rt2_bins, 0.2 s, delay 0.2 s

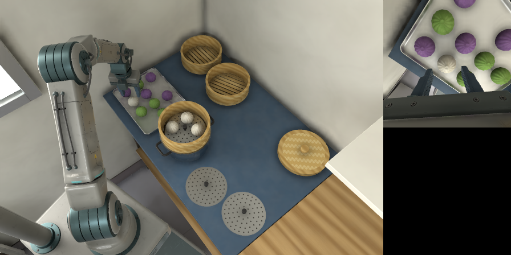R 492 331 70, 0 0 -100, 48 -88 0, 54. Camera 67 -350 1042, 38 34 -86, 59 -81 -5

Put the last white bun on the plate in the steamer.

0 127 128 120 128 128 128 130
